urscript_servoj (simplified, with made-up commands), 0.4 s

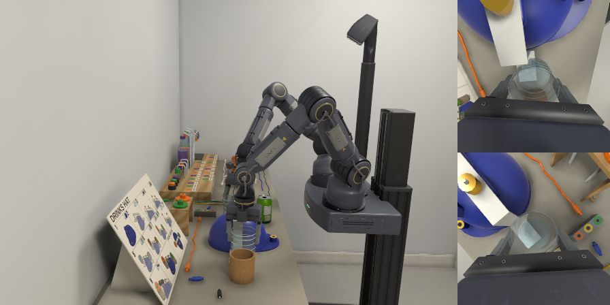R joints -17 52 9 102 -40 19 1, 484 52 92, 23 33 -92, 83 -56 0, 84. L joints 28 33 7 101 -33 43 -97, 440 367 84, 0 -1 -100, -99 17 0, 84. Torso joints 531. Base. Camera 439 1584 648, 4 -98 -22, -100 -5 2
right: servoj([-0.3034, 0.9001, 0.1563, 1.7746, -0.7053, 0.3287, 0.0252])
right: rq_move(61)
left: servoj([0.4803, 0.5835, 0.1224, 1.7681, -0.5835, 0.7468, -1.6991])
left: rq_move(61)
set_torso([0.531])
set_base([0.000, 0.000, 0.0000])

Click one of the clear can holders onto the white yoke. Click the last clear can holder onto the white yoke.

right: servoj([-0.3273, 0.9010, 0.1652, 1.8127, -0.7193, 0.3093, 0.0141])
right: rq_move(84)
left: servoj([0.4504, 0.6220, 0.1254, 1.7074, -0.5840, 0.7764, -1.6831])
left: rq_move(84)
set_base([0.000, 0.000, -0.0002])
